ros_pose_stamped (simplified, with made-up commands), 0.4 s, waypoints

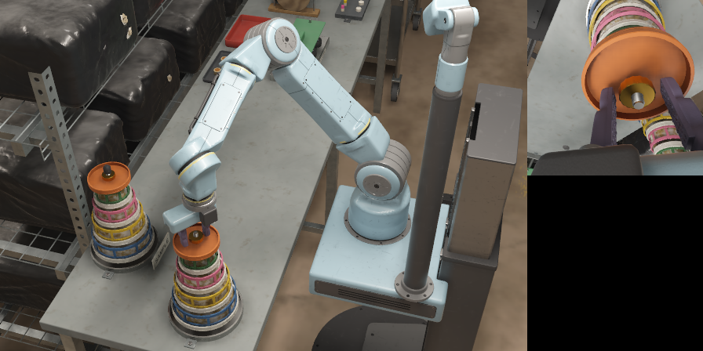R 384 329 258, 0 -1 -100, 63 78 -1, 41. Base. Camera -85 1289 1382, 24 -70 -68, -95 -30 -3
pose: {position: {x: 0.3839, y: 0.3287, z: 0.2578}, orientation: {x: 0.334, y: 0.943, z: -0.004, w: 0.001}}
gripper: {position: 0.0413}
base: {forward: 0.0000, left: 0.0000, turn_left: 0.000}

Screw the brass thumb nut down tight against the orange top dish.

pose: {position: {x: 0.3982, y: 0.3259, z: 0.2583}, orientation: {x: -0.061, y: 0.998, z: -0.002, w: -0.001}}
gripper: {position: 0.0419}
